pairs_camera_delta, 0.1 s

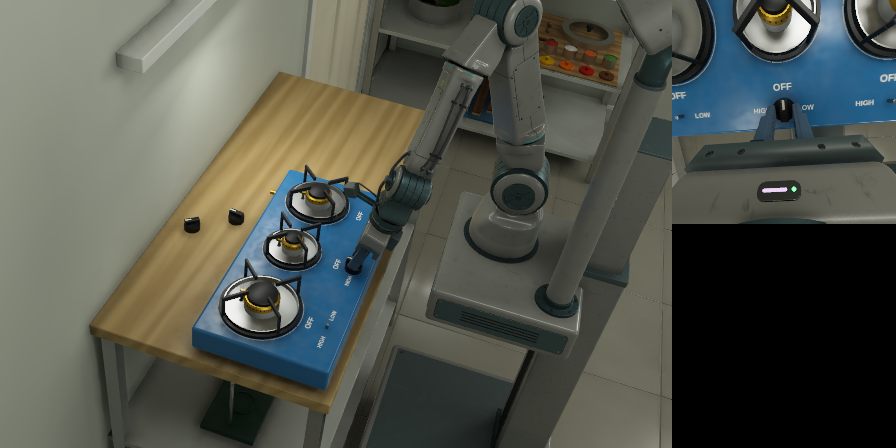R 42 70 1662, -41 61 67, 30 -61 74, 24. Base. Camera 1246, 11 -74 -66

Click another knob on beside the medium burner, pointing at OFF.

position x=-1 y=-13 z=-8 rotation rx=-0.2 ry=+0.7 rz=-0.4 | base forward=+0 left=+0 turn_left=+0.0
